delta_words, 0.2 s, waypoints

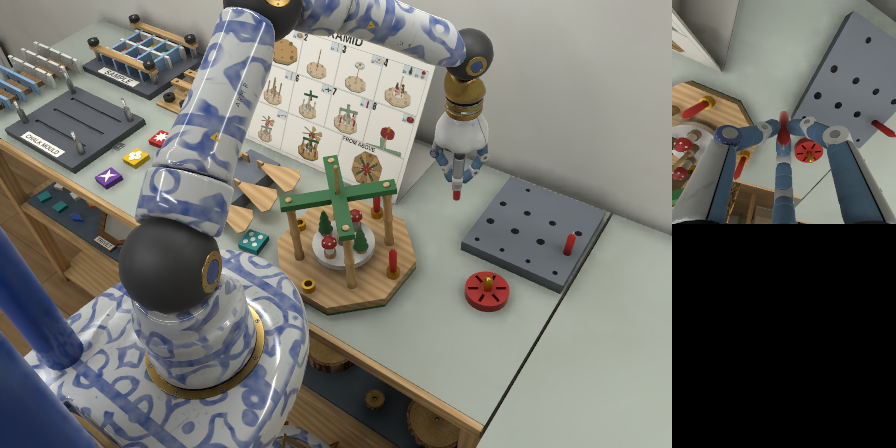R 161 744 803, 1 100 0, 75 -1 -66, 9, tips 0 -13 145, 11 6 145, -10 5 145. Base. Camera 879, -6 72 69, 100 8 0

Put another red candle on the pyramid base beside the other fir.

R left 48 up 30 away 1 ccw 6 close 9t500509496i487493492m513494493 B500500500
